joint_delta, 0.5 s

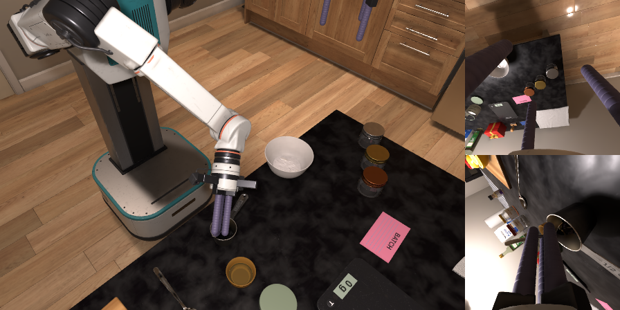R joints 120 -2 28 89 -75 -82 47, 739 -182 68, 52 -64 -56, -63 16 -76, 12. L joints 157 14 -4 78 16 -93 21, 631 385 340, 0 0 -100, 0 100 0, 116. Torso joints 614. Camera 1046 -423 759, -49 46 -74, 68 73 0

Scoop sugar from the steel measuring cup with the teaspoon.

R502510506500503509485512
